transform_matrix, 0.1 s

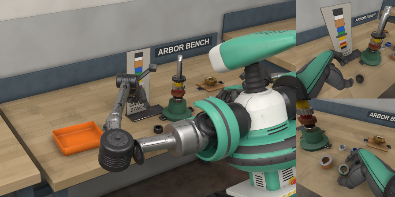R 472 -186 14, -2 49 -87, 100 5 0, 34, tips 16 14 124, 15 83 125, 6 44 70, -10 41 62, -22 39 56. L 497 193 134, -9 -49 -87, -98 19 -1, 51, tips 15 -14 124, 24 -79 125, 6 -79 125, -10 -40 66, -21 -39 59. Base. Camera -769 1017 957, 74 -49 -47, -54 -84 2
right matrix: -0.046 0.999 -0.021 0.472 0.868 0.050 0.495 -0.186 0.495 0.004 -0.869 0.014; gripper: 0.034; thumb: 0.016 0.014 0.124; index: 0.015 0.083 0.125; middle: 0.006 0.044 0.070; ring: -0.010 0.041 0.062; little: -0.022 0.039 0.056
left matrix: -0.172 -0.981 -0.087 0.497 -0.850 0.193 -0.490 0.193 0.498 -0.010 -0.867 0.134; gripper: 0.051; thumb: 0.015 -0.014 0.124; index: 0.024 -0.079 0.125; middle: 0.006 -0.079 0.125; ring: -0.010 -0.040 0.066; little: -0.021 -0.039 0.059
base: 0.000 0.000 0.000

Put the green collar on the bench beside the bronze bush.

right matrix: -0.043 0.999 -0.023 0.471 0.868 0.049 0.494 -0.186 0.495 0.002 -0.869 0.022; gripper: 0.041; thumb: 0.014 0.008 0.124; index: 0.015 0.084 0.125; middle: 0.006 0.044 0.074; ring: -0.010 0.041 0.064; little: -0.022 0.040 0.057
left matrix: -0.172 -0.981 -0.088 0.498 -0.850 0.193 -0.490 0.192 0.498 -0.010 -0.867 0.134; gripper: 0.050; index: 0.023 -0.079 0.125; middle: 0.007 -0.079 0.125
